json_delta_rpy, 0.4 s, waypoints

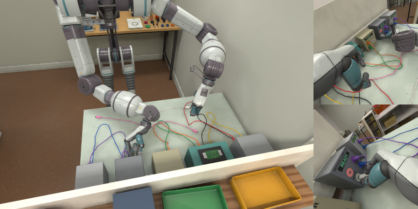R 771 39 39, 90 -3 -43, -12 -97 -19, 2, tips 21 42 153, 24 73 155, 9 56 78. L 610 387 157, -7 -12 -99, -90 43 1, 12, tips 24 -35 134, 26 -81 135, 9 -54 92. Base. Camera 1180 28 943, -63 17 -76, 21 98 4

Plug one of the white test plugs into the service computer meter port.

{"right": {"position": {"x": 3.4, "y": 0.2, "z": 1.3}, "grip": 0.00, "thumb": {"thumb_x": 2.9, "thumb_y": 20.8, "thumb_z": -6.9}, "index": {"index_x": 3.7, "index_y": -22.4, "index_z": -8.8}, "middle": {"middle_x": 0.0, "middle_y": 0.0, "middle_z": -0.1}}, "left": {"position": {"x": 0.2, "y": 0.0, "z": -0.1}, "rotation": {"roll": 0.0, "pitch": 0.1, "yaw": -0.1}, "thumb": {"thumb_x": -0.1, "thumb_y": 0.1, "thumb_z": 0.0}, "index": {"index_x": -0.3, "index_y": -0.1, "index_z": 0.0}, "middle": {"middle_x": 0.0, "middle_y": -0.1, "middle_z": -0.2}}}
